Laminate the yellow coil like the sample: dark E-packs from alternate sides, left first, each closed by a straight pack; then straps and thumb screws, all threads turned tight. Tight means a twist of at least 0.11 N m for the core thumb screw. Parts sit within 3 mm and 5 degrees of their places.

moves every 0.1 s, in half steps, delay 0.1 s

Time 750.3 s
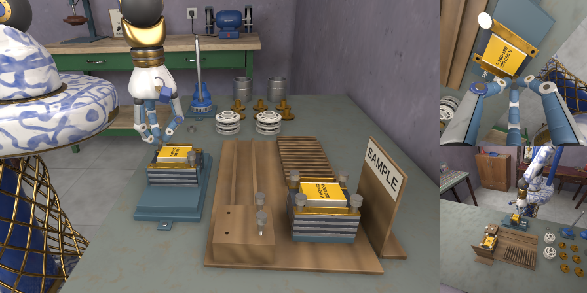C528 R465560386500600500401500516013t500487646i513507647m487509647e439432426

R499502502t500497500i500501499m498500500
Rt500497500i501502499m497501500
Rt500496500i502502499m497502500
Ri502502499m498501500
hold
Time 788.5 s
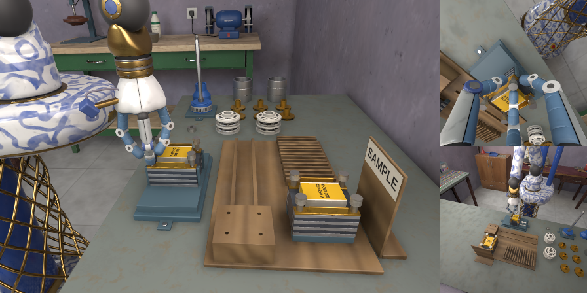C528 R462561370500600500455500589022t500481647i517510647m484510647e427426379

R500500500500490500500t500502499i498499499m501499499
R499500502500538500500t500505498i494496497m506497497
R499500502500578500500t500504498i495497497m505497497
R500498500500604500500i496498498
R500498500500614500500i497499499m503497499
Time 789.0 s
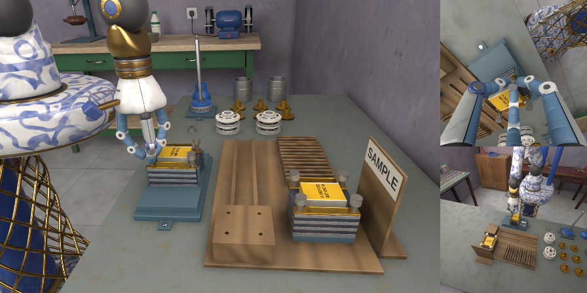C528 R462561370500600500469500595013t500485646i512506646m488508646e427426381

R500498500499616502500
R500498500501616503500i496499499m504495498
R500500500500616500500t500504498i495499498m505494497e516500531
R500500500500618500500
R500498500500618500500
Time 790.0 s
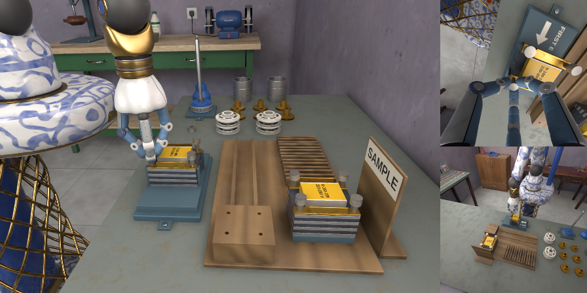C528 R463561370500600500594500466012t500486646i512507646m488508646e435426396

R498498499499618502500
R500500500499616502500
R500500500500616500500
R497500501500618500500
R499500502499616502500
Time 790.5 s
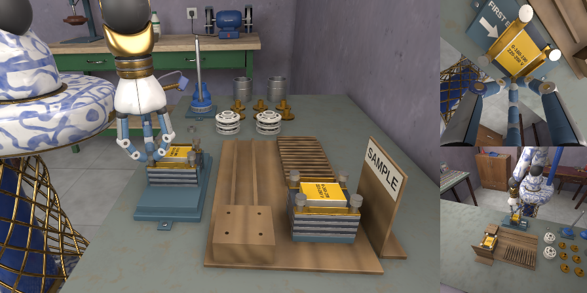C528 R463561370500600500510500400012t500486646i512507646m487507646e440429406

R500500500499616502500
R500500500500618500500
R499500502500616500500e521522542
R499500502502616501500
R499500502501616503500
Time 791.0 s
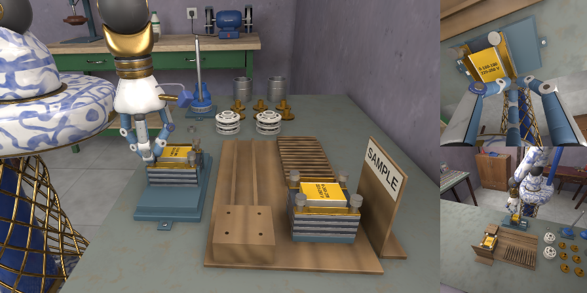C528 R463561369500600500415500448012t500486646i512507646m487507646e445434416

R500500500499616502500i493499497m505497498
R500500500499618502500e517530541
R500498500500616500500
R500500500500618500500
R500500500500614500500t500502499i495499498m504498498e517532534
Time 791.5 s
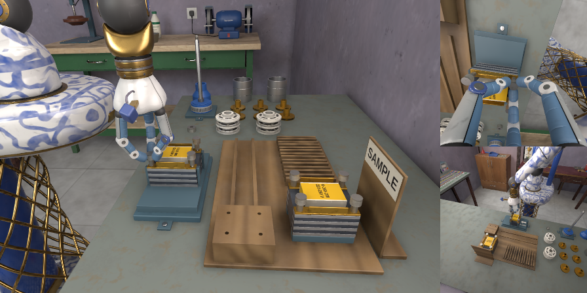C528 R463561369500600500422500562012t500486646i512507646m488507646e451443428

R500500500501590503500t500501499i498500499m501499499
R500500500501562503500t500499500i501500500m499500500
R500500500500532500500t500499500i501501500m498501500
Rt500498500i502501500m498501500
Rt500497500i502502500m498501500
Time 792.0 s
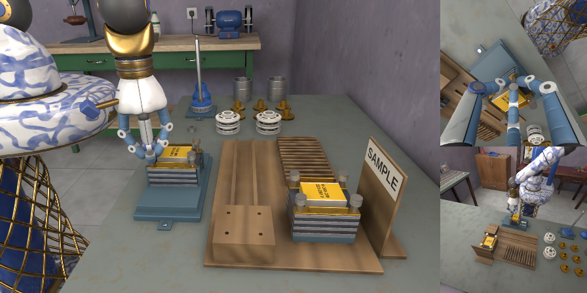C528 R463561370500600500472500596015t500485646i514507646m486508646e453447432

Rt500496500i503502500m497502500
hold
R500498500500496500500t500498500m498501500
R500500500500478500500t500499500i501501500
R500500500500454500500i501501500
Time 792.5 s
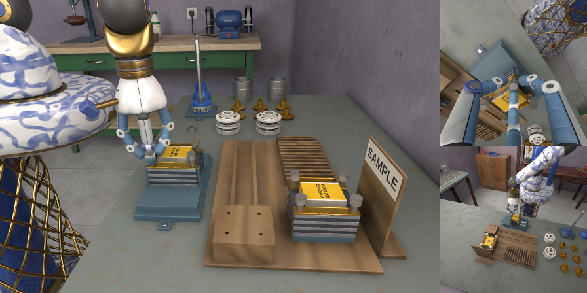C528 R463561370500600500469500595022t500481646i516509646m483510646e452447432

R500500500500422500500
R498500499500396500500
R500498500501384498500e485472472
R500498500501380498500
R499500502498382499500
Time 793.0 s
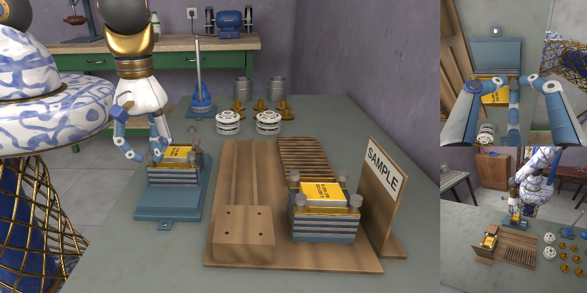C528 R463561370500600500412500548023t500480646i517510646m483510646e450441426

R500500500498382499500
R500498500501382498500
R500498500501384498500
R497500501500384500500
R497500501500384500500
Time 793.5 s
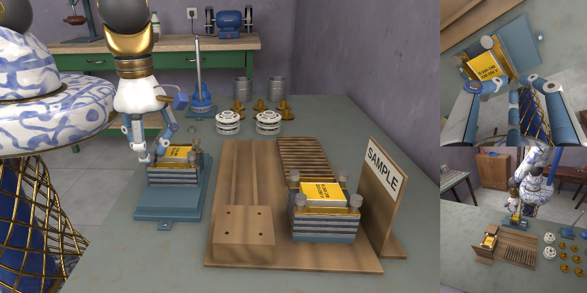C528 R463561370500600500426500433023t500480646i517510646m483510646e443432414

R500500500500382500500
R500498500501382498500
R500498500501382498500e485488467
R500500500500384500500
R500500500500382500500
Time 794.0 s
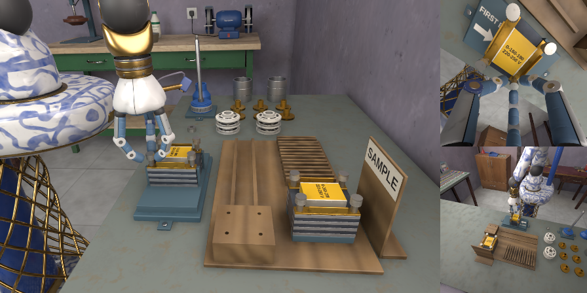C528 R462561370500600500517500401023t500480646i517510646m483510646e439429406

R498500499500382500500
R498500499500384500500
R500500500500384500500
R500498500501384498500
R500498500501384498500
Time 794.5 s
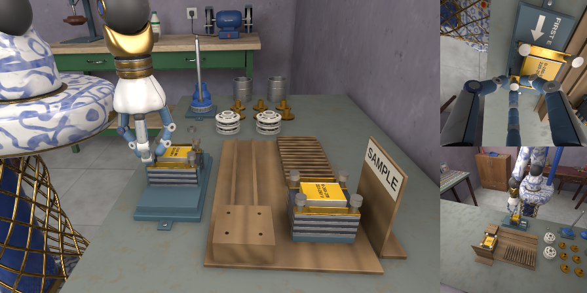C528 R462561370500600500599500484024t500480646i517510646m483510646e434426395

R500500500500382500500
R500500500500382500500
R500500500500384500500
R500500500500386500500
R500500500500384500500
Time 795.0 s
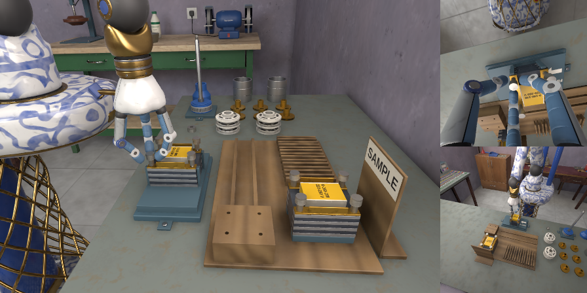C528 R462561370500600500566500575024t500480646i517510646m483510646e431426388

R498500499500384500500
R498500499501386498500e488500478
R500498500501390498500t500502500i498499500m502499500
R500498500500412500500t500504500i496498500m504498500
R500500500500442500500t500504500
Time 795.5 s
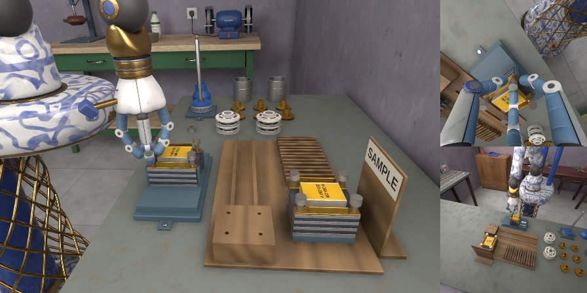C528 R462561370500600500455500589022t500481646i517510646m484509646e427426380

R500500500500490500500t500504500i496497500m504498500
R499500502500536500500t500501499i499499499m501499499
R499500502500578500500t500503499i496497498m505497498
R500500500500606500500t500503498
R500500500500616500500t500504498i496498498m505497498
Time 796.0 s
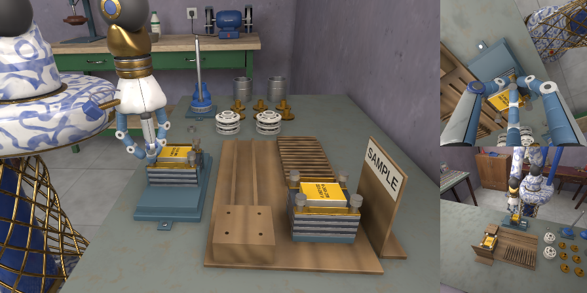C528 R462561370500600500479500598013t500484646i512507645m488508646e428426383

R500500500499616502500m503496498
R500498500499616502500
R500498500500616500500t500503499m503495498
R498500499500618500500
R498500499502618501500
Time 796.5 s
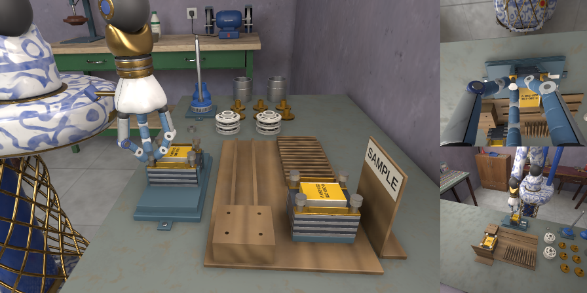C528 R462561370500600500579500562012t500485646i512506645m488509646e432426390

R500498500502616501500
R498500499499618502500e517504537
R498500499499618502500i496498498
R500500500500616500500m503494498
R498500499500616500500
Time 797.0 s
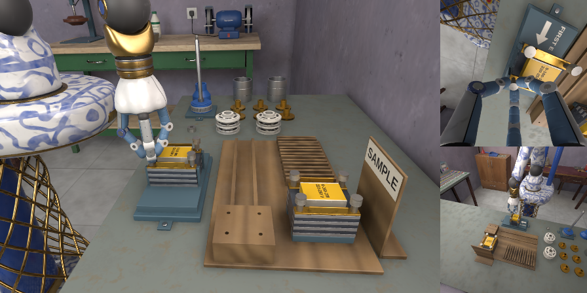C528 R463561370500600500590500456012t500486646i512507645m488509646e436427398

R497500501500618500500m502494498
R497500501501618503500e520512540
R497500501501616503500
R499500502500616500500
R500500500500616500500i494499498m504497498
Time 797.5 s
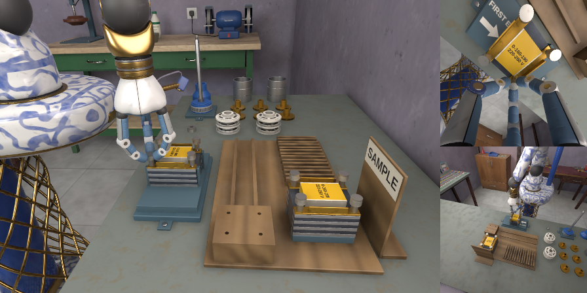C528 R463561370500600500499500400012t500486646i513506645m487506646e441430408

R500500500499616502500
R499500502499616502500m504498498e522520544
R499500502500616500500
R500500500500616500500
R500500500502616501500
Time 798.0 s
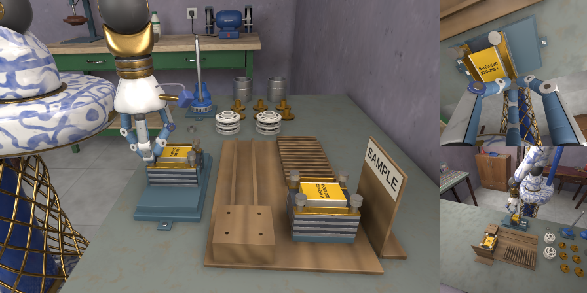C528 R463561370500600500415500448012t500486646i513506646m488507646e445434417

R500500500501616503500e519530542
R500500500499616502500
R500500500499616502500m504498498
R500500500500618500500i494499497e518532535
R500500500500614500500t500501500i495499498m503498499
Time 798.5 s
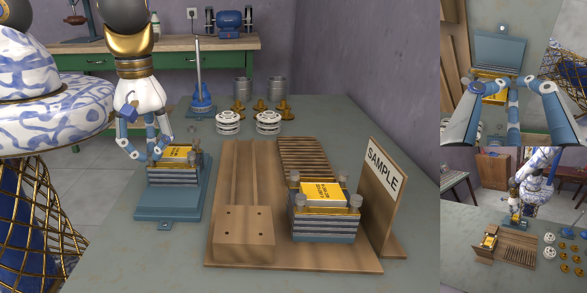C528 R463561370500600500422500563012t500486646i512506646m488507646e451444429

R500500500500588500500i498500500m501499500
R500500500502562501500t500499500i501500500m499500500
R500500500502532501500t500499500i501501500
R500500500500510500500t500498500i502501500m498501500
Rt500497500i502502500m497501500
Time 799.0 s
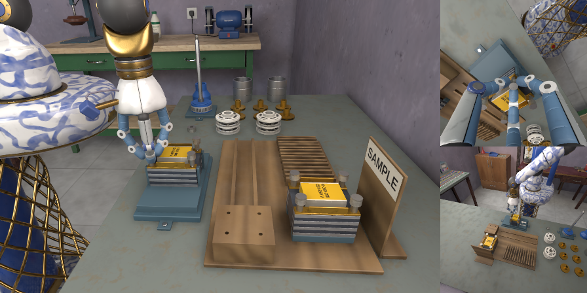C528 R463561370500600500472500596014t500485646i514506646m487507646e453447432

hold
Rt500498500i502502500m497502500
R500500500500496500500t500498500
R500500500500478500500i502502500
R500500500500454500500
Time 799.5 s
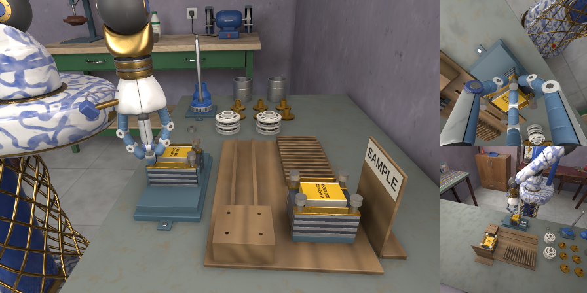C528 R463561370500600500471500596021t500481646i516509646m484509646e453447432

R500498500500422500500e492484486
R498498499500396500500
R500500500498384499500
R500500500499382497500
R499500502500382500500
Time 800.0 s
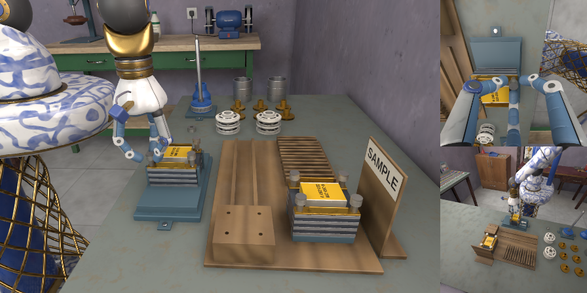C528 R463561370500600500407500538024t500480646i518510646m483510646e449440424

R500498500500382500500e485476467
R500498500500382500500
R498500499501382498500
R498500499501384498500
R500498500500382500500
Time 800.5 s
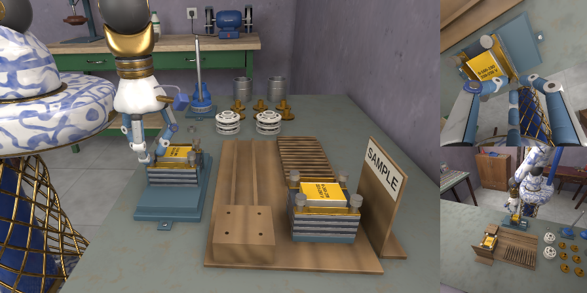C528 R462561370500600500426500432024t500480646i518510646m483510646e444433414

R500498500500384500500
R500500500501384498500
R500500500501384498500
R500498500500382500500
R500498500500384500500e485492472
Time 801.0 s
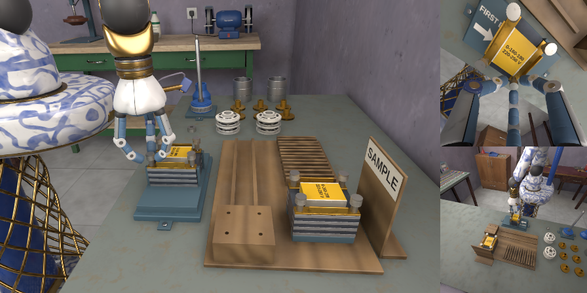C528 R463561370500600500518500402024t500480646i518510646m483510646e440429405

R500500500501384498500
R500500500501384498500
R498500499500382500500
R499500502500384500500
R500500500500382500500
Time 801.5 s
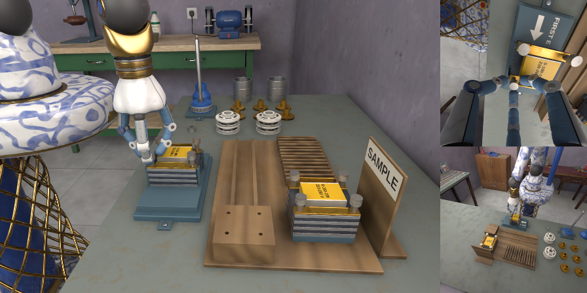C528 R462561370500600500599500485024t500480646i518510646m483510646e434426395

R498500499500384500500
R500500500500384500500
R500498500500384500500
R500498500501384498500e489498476
R498500499501384498500
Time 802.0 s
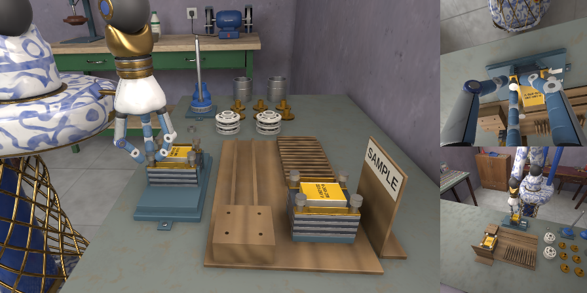C528 R462561370500600500557500582024t500480646i518510646m483510646e431425387

R499500502500384500500
R500500500500384500500
R500500500500388500500t500501500i499499500m502499500
R500500500500410500500t500504500i497498500m504498500
R500500500500442500500
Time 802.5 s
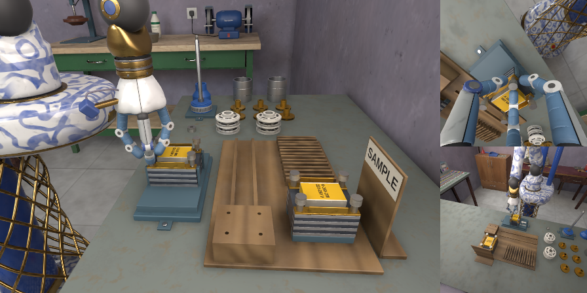C528 R462561370500600500463500593024t500481646i517510646m483510646e428426381

R500500500501492498500t500504501i497498501m504497500
R500500500501538498500t500504501i496498501m503498500
R500500500500578500500i496498500
R500500500499606502500t500502499i497498498m504497498
R499500502499614502500t500503497i496498497m506496497
